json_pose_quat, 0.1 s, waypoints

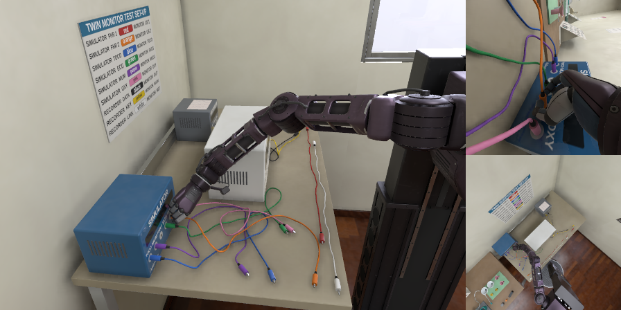R -17 -725 46, -1 -67 -74, 100 -7 5, 2, tips 18 29 90, 16 49 91, 6 38 53, -9 36 46, -19 36 42. Base. Camera 674 -434 666, -86 -14 -49, -13 99 -4
{"arm": {"position": [-0.017, -0.725, 0.046], "rotation": [0.261, 0.689, 0.630, -0.246], "gripper": 0.002, "thumb": [0.018, 0.029, 0.090], "index": [0.016, 0.049, 0.091], "middle": [0.006, 0.038, 0.053], "ring": [-0.009, 0.036, 0.046], "little": [-0.019, 0.036, 0.042]}, "base": [0.000, 0.000, 0.000]}

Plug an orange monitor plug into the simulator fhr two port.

{"arm": {"position": [-0.022, -0.732, 0.046], "rotation": [0.291, 0.661, 0.634, -0.276], "gripper": 0.000, "thumb": [0.018, 0.047, 0.080], "index": [0.019, 0.030, 0.079], "little": [-0.018, 0.035, 0.043]}}
